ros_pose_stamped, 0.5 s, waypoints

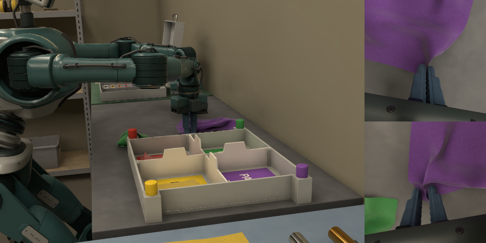R 494 -58 13, 0 1 -100, 94 35 1, 13. L 520 129 29, -1 0 -100, -99 13 1, 2. Base. Camera 233 -1376 401, 17 95 -25, 98 -19 -4
right_pose: {position: {x: 0.4938, y: -0.0577, z: 0.0133}, orientation: {x: -0.570, y: -0.821, z: -0.006, w: 0.002}}
right_gripper: {position: 0.0129}
left_pose: {position: {x: 0.5195, y: 0.1287, z: 0.0290}, orientation: {x: 0.659, y: -0.752, z: -0.003, w: 0.001}}
left_gripper: {position: 0.0021}
base: {forward: 0.0000, left: 0.0000, turn_left: 0.000}

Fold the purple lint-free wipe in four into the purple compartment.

right_pose: {position: {x: 0.4939, y: -0.0578, z: 0.0088}, orientation: {x: -0.570, y: -0.821, z: -0.007, w: 0.005}}
right_gripper: {position: 0.0073}
left_pose: {position: {x: 0.5202, y: 0.1287, z: 0.0282}, orientation: {x: 0.660, y: -0.752, z: -0.004, w: 0.002}}
left_gripper: {position: 0.0030}
base: {forward: 0.0000, left: 0.0001, turn_left: 0.000}
